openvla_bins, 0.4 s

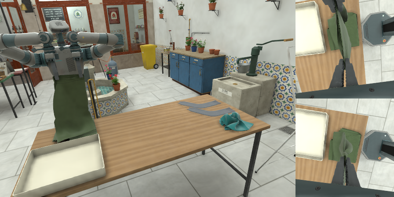R -618 -141 1174, 8 93 36, -35 -31 88, 6. L -474 -163 1222, 7 93 36, -35 -32 88, 6. Base. Camera 728, -7 -92 -39

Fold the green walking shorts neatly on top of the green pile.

134 118 101 118 130 125 14 133 117 101 117 130 125 13 128 128 128
